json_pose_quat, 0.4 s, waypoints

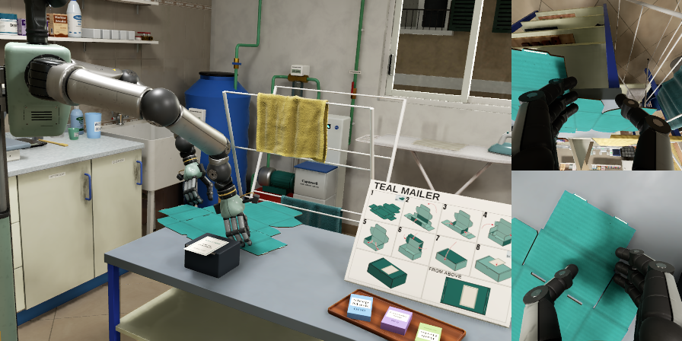R 616 -396 28, 33 -19 -92, -59 -81 -5, 56, tips 0 -38 145, 23 36 146, 0 36 146, -23 33 146. L 633 36 24, 21 -42 -88, 90 43 1, 56, tips 0 37 145, 23 -37 147, 0 -36 147, -23 -36 147. Base. Camera -35 -1772 639, 43 87 -25, 90 -43 5
{"right": {"position": [0.616, -0.396, 0.028], "rotation": [0.038, 0.931, -0.309, 0.190], "gripper": 0.056, "thumb": [0.000, -0.038, 0.145], "index": [0.023, 0.036, 0.146], "middle": [0.000, 0.036, 0.146], "ring": [-0.023, 0.033, 0.146]}, "left": {"position": [0.633, 0.036, 0.024], "rotation": [0.206, 0.519, 0.820, -0.126], "gripper": 0.056, "thumb": [0.000, 0.037, 0.145], "index": [0.023, -0.037, 0.147], "middle": [0.000, -0.036, 0.147], "ring": [-0.023, -0.036, 0.147]}, "base": [0.000, 0.000, 0.000]}

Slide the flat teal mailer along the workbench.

{"right": {"position": [0.589, -0.361, 0.026], "rotation": [0.036, 0.927, -0.322, 0.189]}, "left": {"position": [0.619, 0.068, 0.019], "rotation": [0.176, 0.549, 0.807, -0.130], "thumb": [0.000, 0.038, 0.145], "index": [0.023, -0.036, 0.147]}}
